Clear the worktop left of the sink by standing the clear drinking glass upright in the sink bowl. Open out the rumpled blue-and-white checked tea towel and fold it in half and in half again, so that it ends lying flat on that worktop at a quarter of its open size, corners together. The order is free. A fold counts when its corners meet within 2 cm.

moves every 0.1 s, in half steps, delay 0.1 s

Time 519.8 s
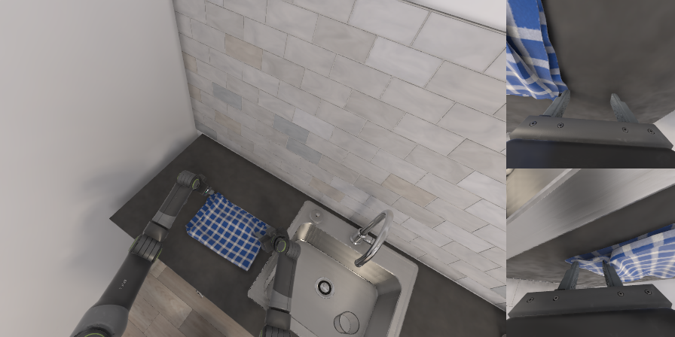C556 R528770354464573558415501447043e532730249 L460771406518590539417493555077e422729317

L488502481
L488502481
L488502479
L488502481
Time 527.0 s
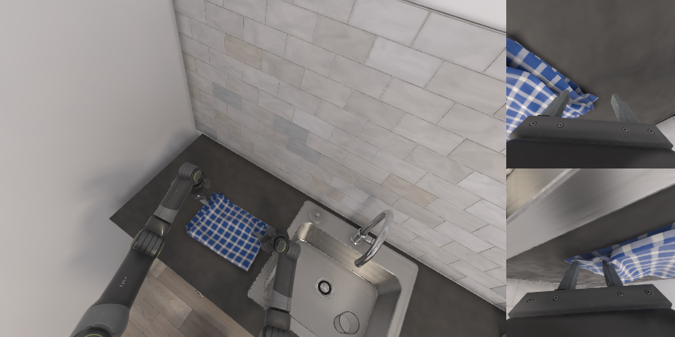C556 R528770354464573558415501447043e532730249 L464763393518598511492490599080e425723320

L501500479497532508500
L499500480497532508500
L499498480496534511500
L500498482496534511500
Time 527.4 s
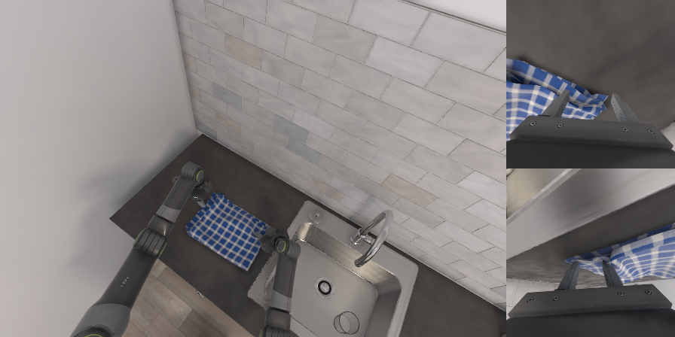C556 R528770354464573558415501447043e532730249 L464764389513599505519493598080e427722320

L500498482495532509500
L500500482495532509500
L502506486498524505500
L501510488500514504500
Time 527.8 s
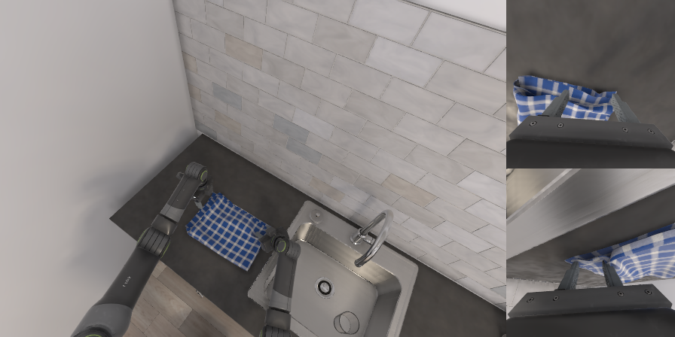C556 R528770354464573558415501447043e532730249 L464764386507600499543498590080e430721320

L498508492499506503500
hold
hold
hold
L497504499501490506500
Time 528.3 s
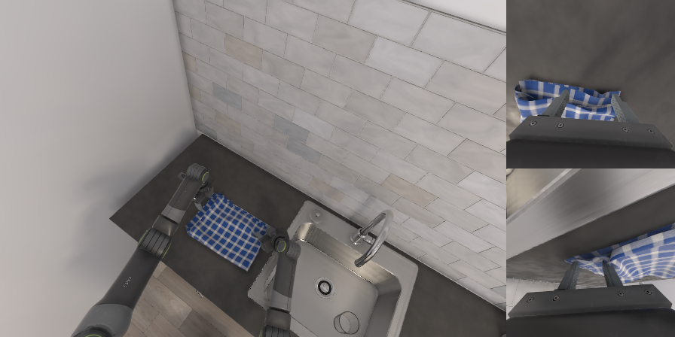C556 R528770354464573558415501447043e532730249 L464766385505600498546499589080e431722320

L496510500502480513500
L498514496500484509500
L500514496
L500514496
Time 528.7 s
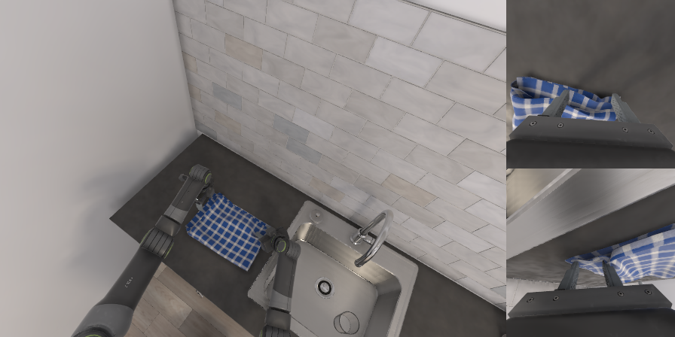C556 R528770354464573558415501447043e532730249 L463768386500600498538502593080e433721320

L500512496500502500500
L504508494500512500500
L510502493500520500500
L507500492500514500500
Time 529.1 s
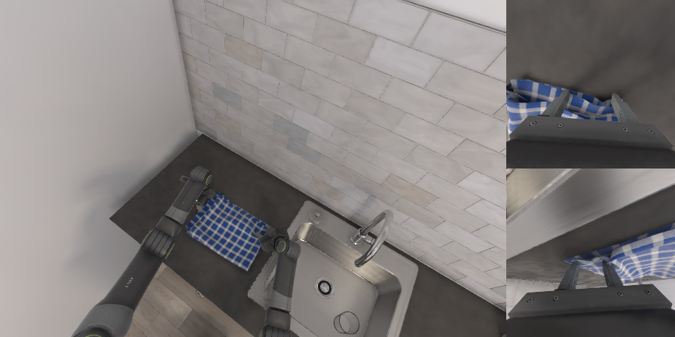C556 R528770354464573558415501447043e532730249 L463771386499600498541502591080e434722319

L502502495
L500504496
L500504496500500500506
hold
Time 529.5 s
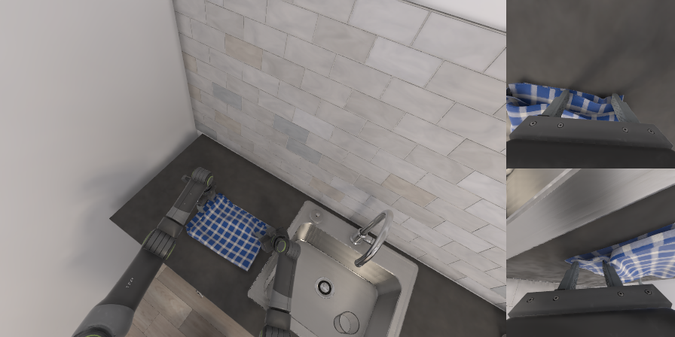C556 R528770354464573558415501447043e532730249 L464772385499600498547502588080e435722319

hold
hold
hold
hold
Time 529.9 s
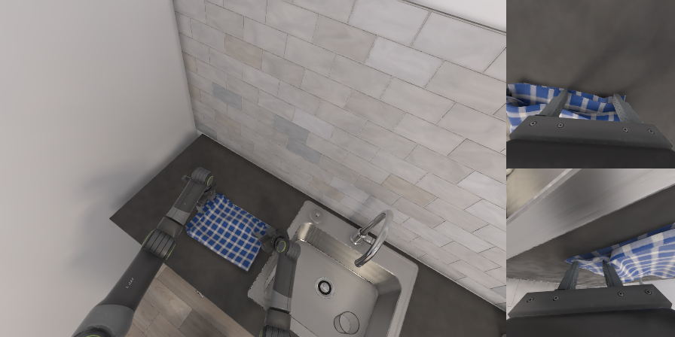C556 R528770354464573559415501447043e532730249 L464772385499600498547502588086e435722319

L500502496500500500505
L499502494
L497502490500500500505
L496502488
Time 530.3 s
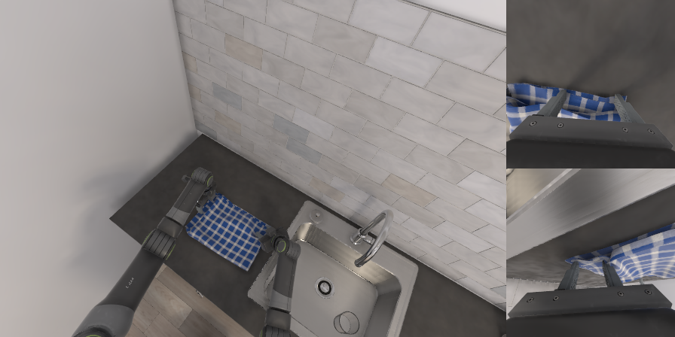C556 R528770354464573558415501447043e532730249 L464772385500600498547502588096e435722319

L497502490500500500504
L496502491
L496502491500500500505
L495502489
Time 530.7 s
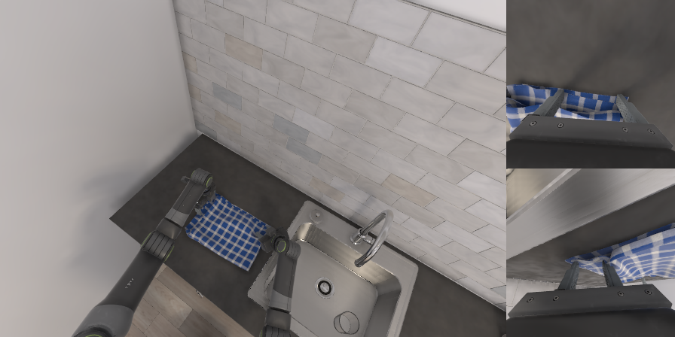C556 R528770354464573558415501447043e532730249 L464772384500600499547501588104e433724318

hold
L496502491
L496502491
hold
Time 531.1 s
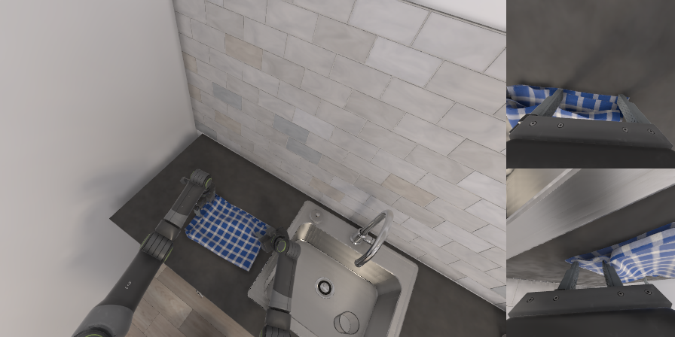C556 R528770354464573558415501447043e532730249 L463772383500600499547501588104e432725318

hold
hold
L497492495
L498484496500500500490
L500478504499502498490
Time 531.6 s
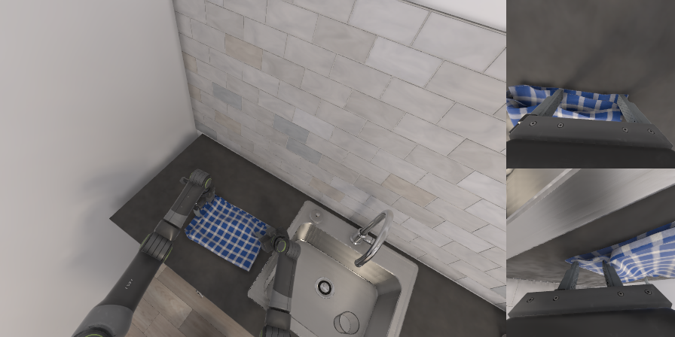C556 R528770354464573558415501447043e532730249 L463771383500600498547502588104e432726317

L503474514498506496460
L502474521498508492460
L503476525497510490460
L503488519499506494461
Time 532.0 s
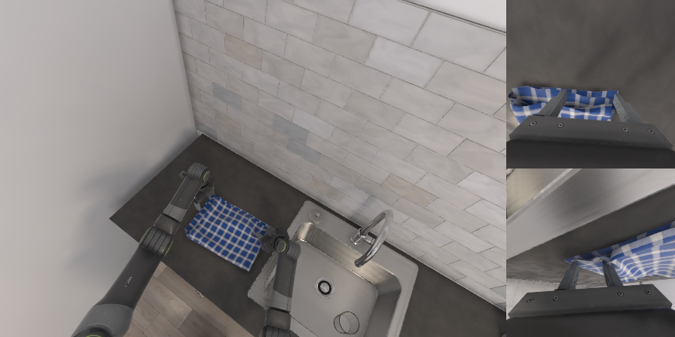C556 R528770354464573558415501447043e532730249 L463766387504600497551501586082e433720320

L504498507499502498464
L503504501500500500500
L502504499
L500502496
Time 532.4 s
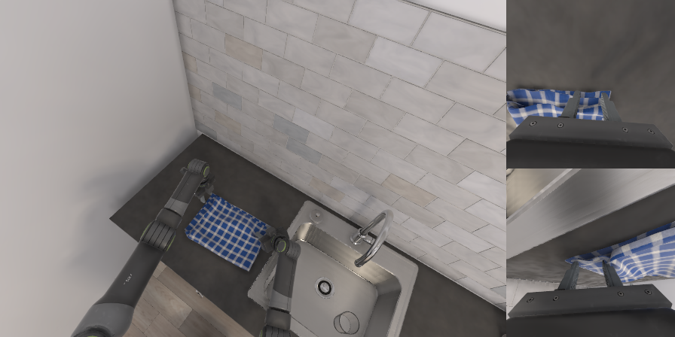C556 R528770354464573558415501447043e532730249 L464766390506600496553501585039e436712323

hold
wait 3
L498498492
hold
hold
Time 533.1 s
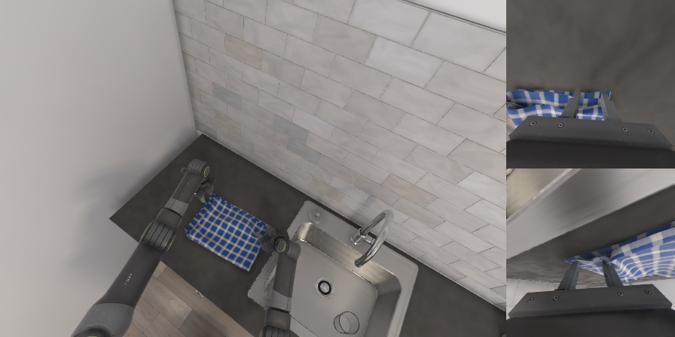C556 R528770354464573558415501447043e532730249 L464767390506600496553500585039e436712323

hold
L497504495503494505500
L496512496507486510497
L498514496507486510500
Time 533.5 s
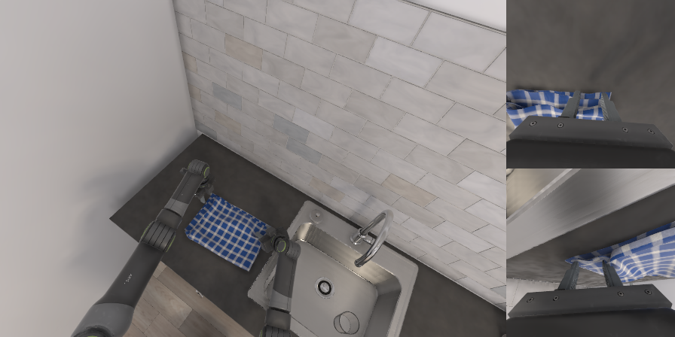C556 R528770354464573558415501447043e532730249 L464767390504600497551501586039e436713323

L498512496504490509500
L497510495503494505500
L497510495
L499508494
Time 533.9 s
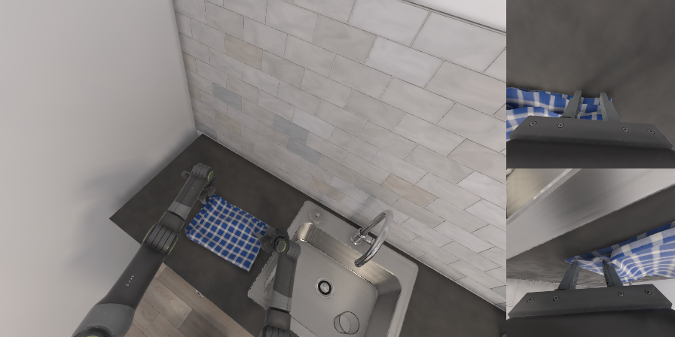C556 R528770354464573558415501447043e532730249 L463771391498600500544500590036e437715321

L499506494
hold
L499502494
L499502494500500500490
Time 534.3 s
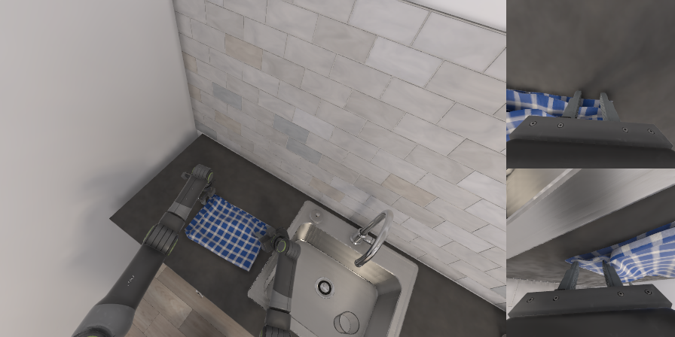C556 R528770354464573559415501447043e532730249 L463772391498600501544500590036e438715321

L499502494500500500490
L499502494500500500490
hold
hold
L499502494500500500494
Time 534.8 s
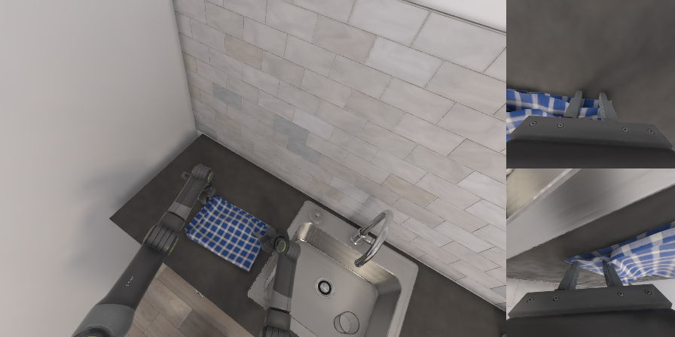C556 R528770354464573559415501447043e532730249 L463772391498600501544500590026e438715321

hold
hold
hold
hold
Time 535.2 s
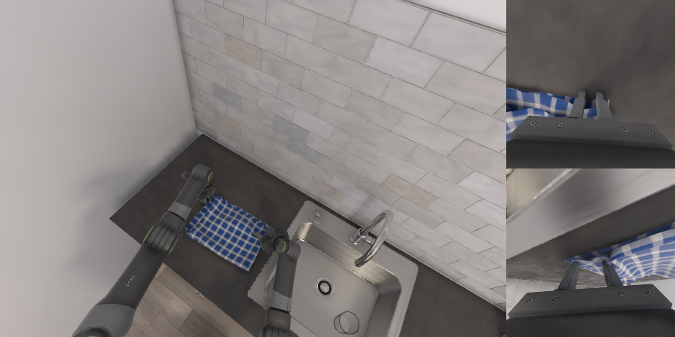C556 R528770354464573559415501447043e532730249 L463772391498600501544500590020e438715321

L498502492500500500490
hold
L499500494500498500497
hold
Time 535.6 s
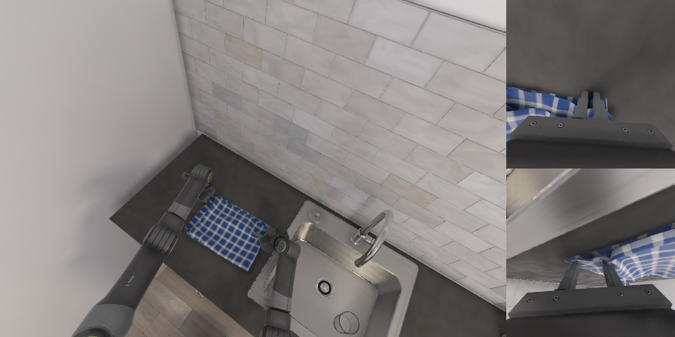C556 R528770354464573558415501447043e532730249 L463772391499600501544500590004e437715321

L499500494500500500505
hold
hold
hold
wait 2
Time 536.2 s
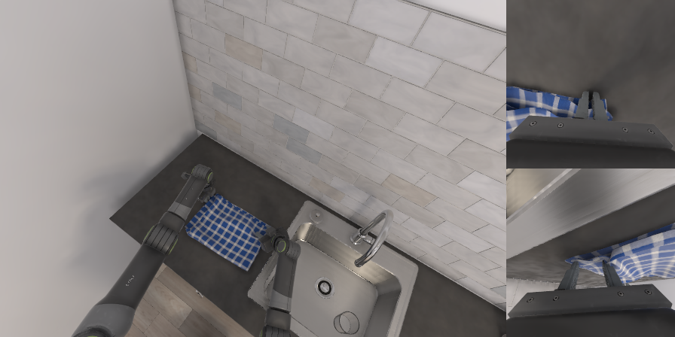C556 R528770354464573558415501447043e532730249 L463772391499600501544500590007e438715321

L499500494500500500495
hold
hold
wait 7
L500492491496500493500
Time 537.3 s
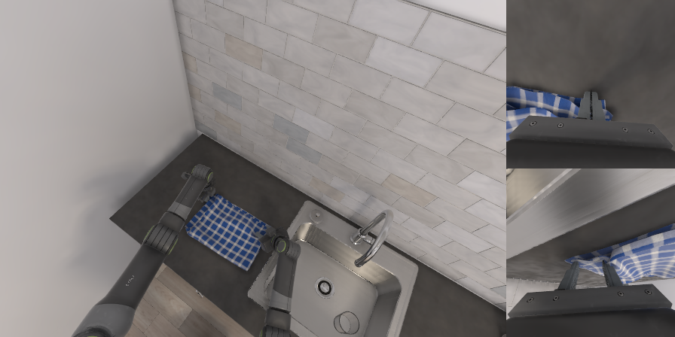C556 R528770354464573558415501447043e532730249 L463772391499600500544500590002e438715321

L499484489492498484500
L500478491490496480500
L502476490489498478500
L502476490491498478500
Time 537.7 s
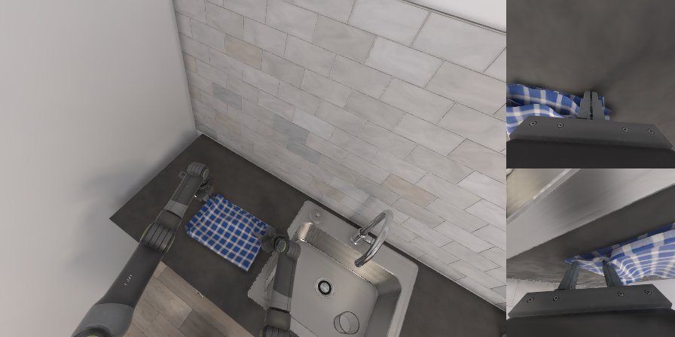C556 R528770354464573558415501447043e532730249 L464770390508600496542500591002e435714322

L502476490492498479500
L501476488490498480500
L501478488490498480500
L500486491494498487500
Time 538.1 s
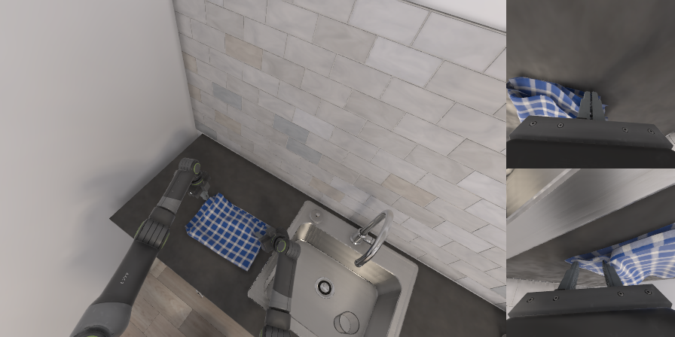C556 R528770354464573558415501447043e532730249 L464765389524596489541500591002e430711324

hold
L501496493
hold
hold
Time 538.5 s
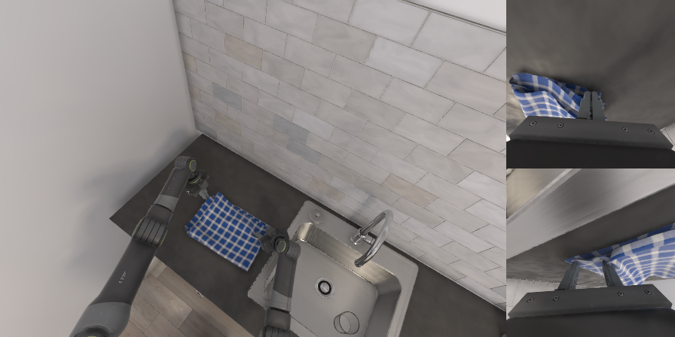C556 R528770354464573558415501447043e532730249 L464764389530594486541501591002e429709325

hold
L504502496516502505500
L508506498531502509500
L508510498533504508500
L509508500530504507500
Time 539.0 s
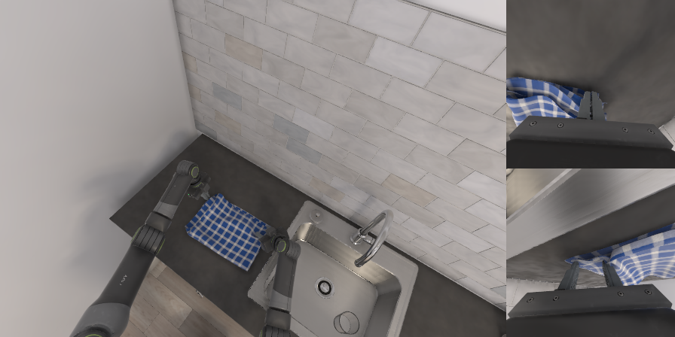C556 R528770354464573558415501447043e532730249 L465765389525597500542489590002e426719322

L508508498521502510500
L504510496509500513500
L502510495502500513500
L501510493497500513500
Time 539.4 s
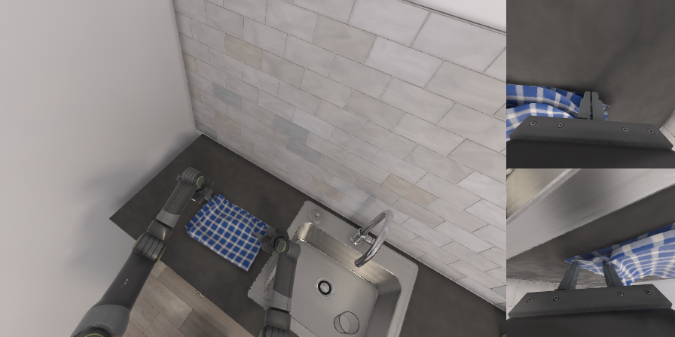C556 R528770354464573558415501447043e532730249 L466767390517598512545482588002e425727318

L499510494497500513500
L499508494497500513500
L501506493497500508500
hold
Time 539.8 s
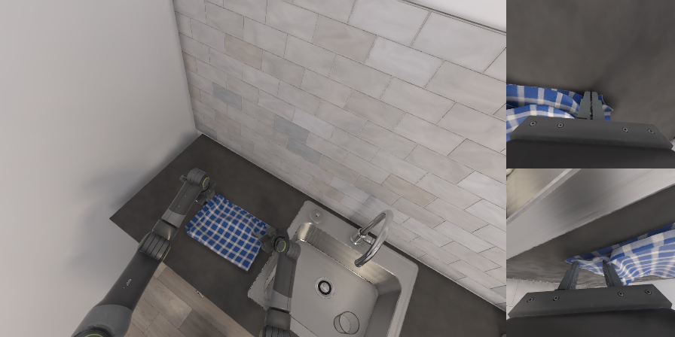C556 R528770354464573558415501447043e532730249 L466770389508599509546488588002e430726318

hold
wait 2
L499498498
L500498500
hold
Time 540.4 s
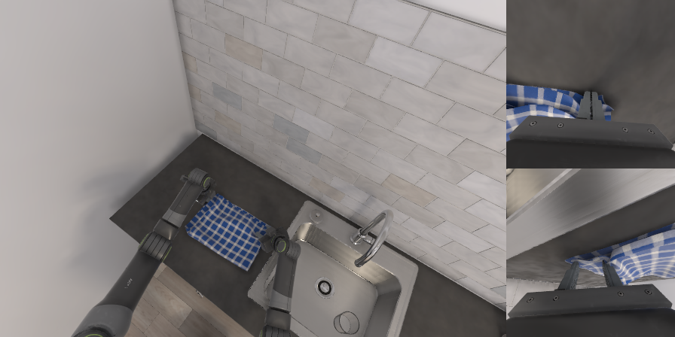C556 R528770354464573558415501447043e532730249 L466770389508599509546489588002e431725318

hold
hold
L500504496495500507500
L500510496487500515500
L503508496488502512500
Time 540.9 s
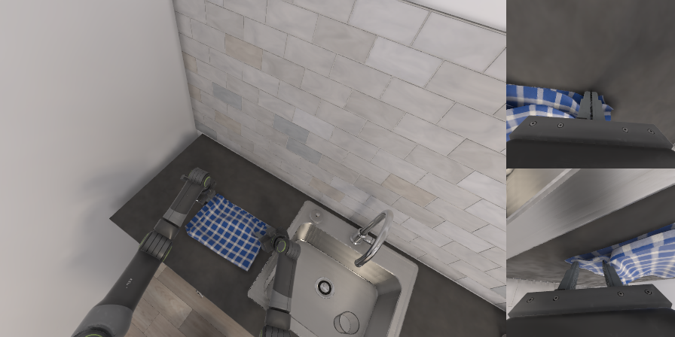C556 R528770354464573558415501447043e532730249 L466771389506600507546491588002e433724318

L504506494493504508512
L499504494497504504500
L498504492498506501524
L494502492498508501500
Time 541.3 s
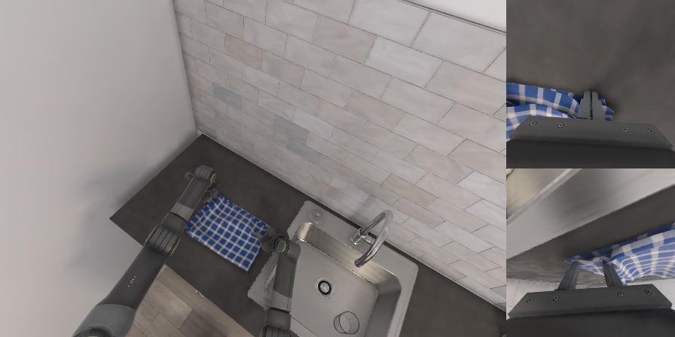C556 R528770354464573559415501447043e532730249 L467772389499600500549500587010e439715321

L491502491496512502522
L488502490495514503500
L488500488496512504513
L487500487494510505500
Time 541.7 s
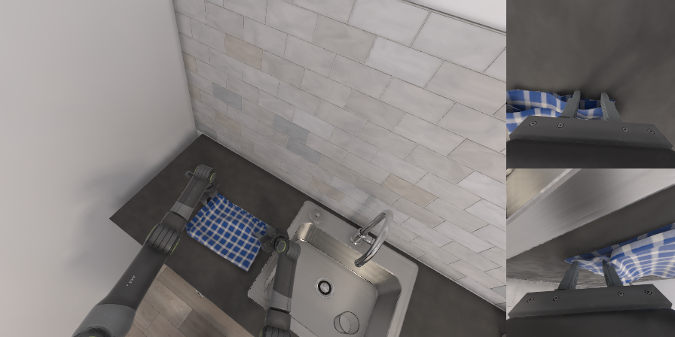C556 R528770354464573559415501447043e532730249 L466772389498600498556503583039e440714321

L488500486494510505514
L487500482492506506500
L488500479492502506512
L489498478492498506500
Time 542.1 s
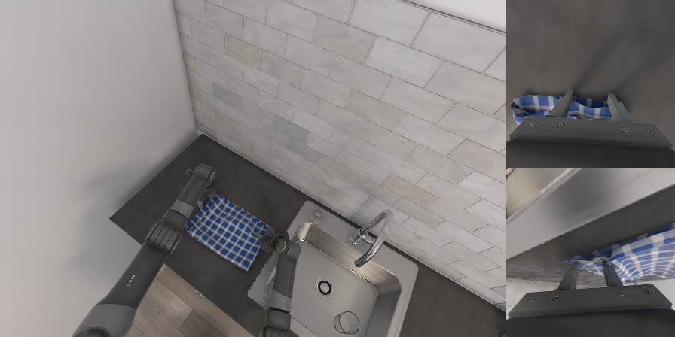C556 R528770354464573559415501447043e532730250 L463771387494600493561509578072e441711322

L489500478493494508510
L488498477493492508500
L490498476492492506500
L493498477494490505500
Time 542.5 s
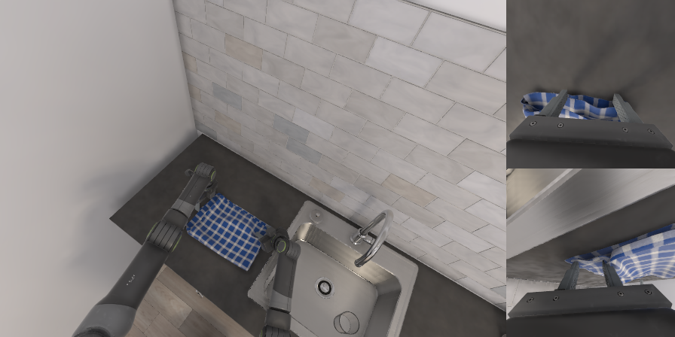C556 R528770354464573559415501447043e532730250 L462770385491599489558515580087e441710322

L495500476494486505500
L499500480496484502500
L501502484500484500500
L500508487509488496500
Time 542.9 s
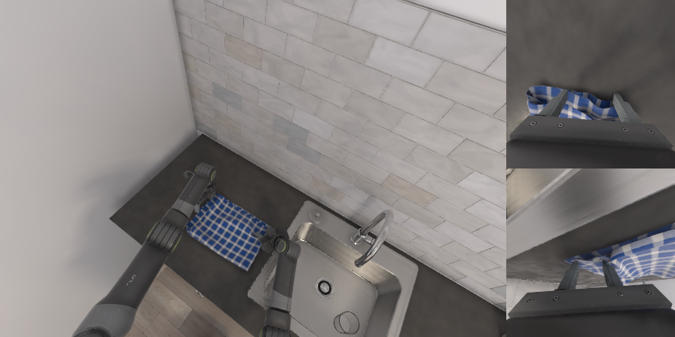C556 R528770354464573558415501447043e532730249 L462770383490598485550518585087e441711322

L498512487516496492500
L495512489517500489500
L496512493513500491504
L499508494509498496500
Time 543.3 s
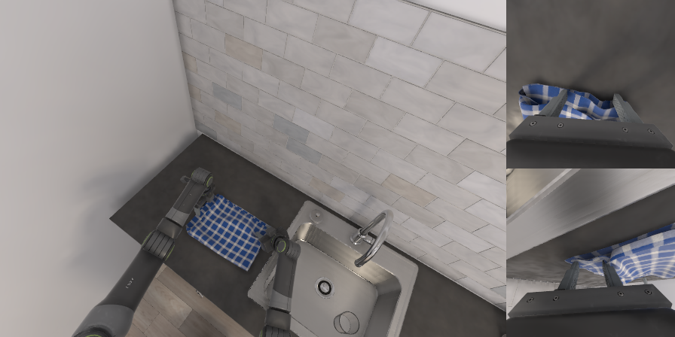C556 R528770354464573558415501447043e532730249 L462771382496600495547506588087e433725318

hold
hold
hold
hold
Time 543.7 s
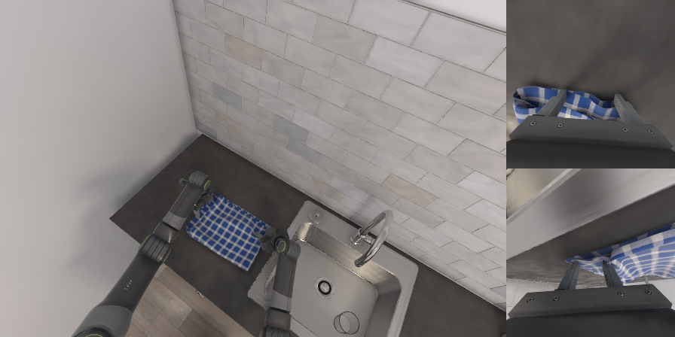C556 R528770354464573559415501447043e532730250 L462772382499600499546501589091e430728317

L499504494498500501505
hold
L496504493500500500505
L496504491
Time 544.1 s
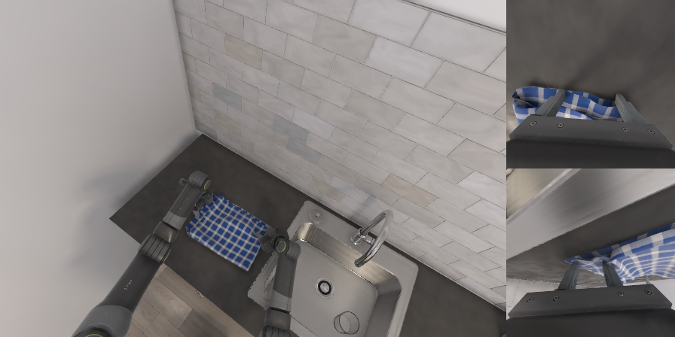C556 R528770354464573559415501447043e532730250 L462772381498600499547502589096e430728317

L495504489498500501505
L495504489
L496504491500500500504
L495504489
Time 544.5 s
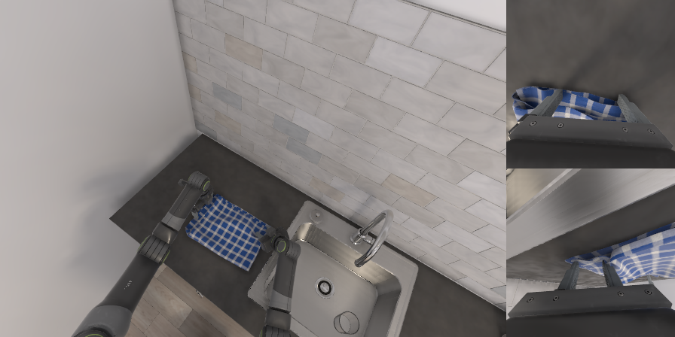C556 R528770354464573559415501447043e532730250 L461772381499600499547501588105e429729316

L495502489
L496502491
L497502490
hold
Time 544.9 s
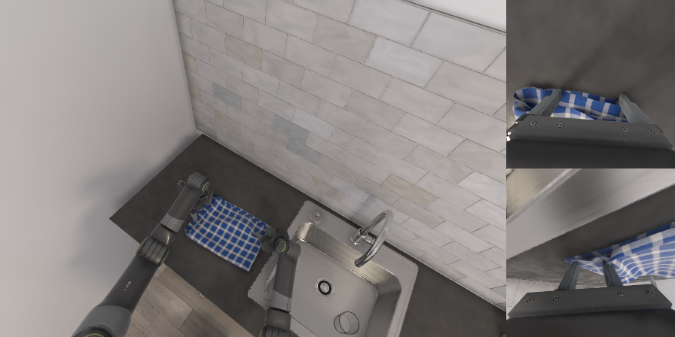C556 R528770354464573558415501447043e532730250 L461772379499600499547501588109e428730315

hold
hold
R499488494
R500474496500502500492
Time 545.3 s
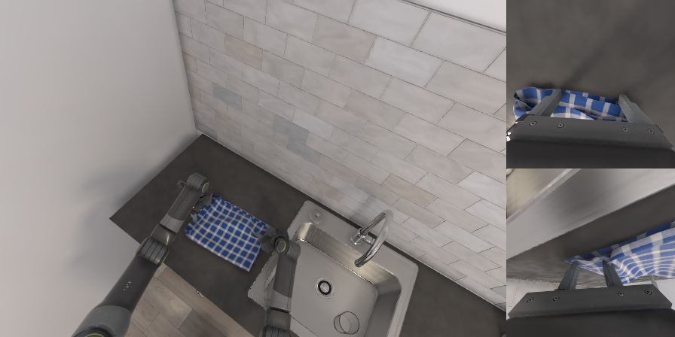C556 R528770354464573558415501447043e532730250 L461772379499600499547501588109e428731315

R500470504500508500500 L497502495
R499476512503512501480
R500486518505516502500
R502494521505520502484
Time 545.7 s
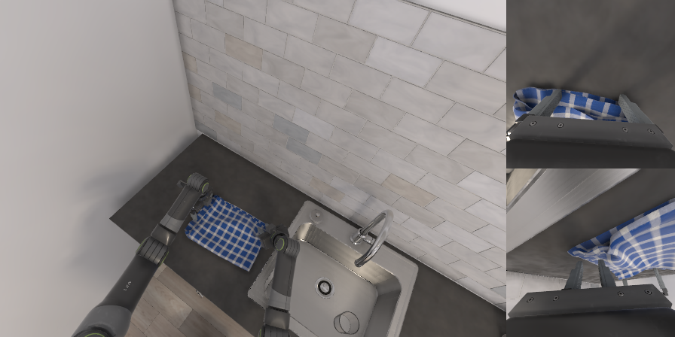C556 R528765356468572562412501453024e531729250 L461772379499600499547501588109e428731315

R503496523505522502500
R501496524505522502488
R501498524505522502500
R502496521504522500500
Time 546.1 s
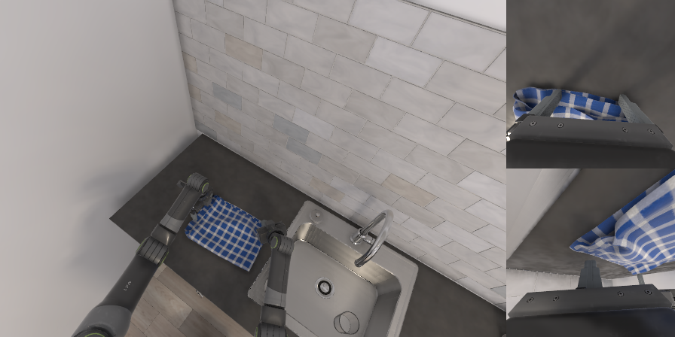C556 R528764363477569569405500468000e528728251 L461772379499600499547501588109e428731315

R500496509503514501500
R499496498
R502498495
hold
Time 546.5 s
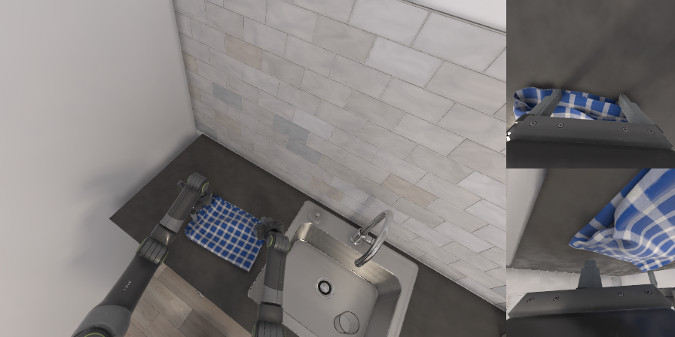C556 R528765365483568571403500476000e526726253 L460772379499600499547501588109e427731315

R500500496
R503514501
R508526503
R506526499
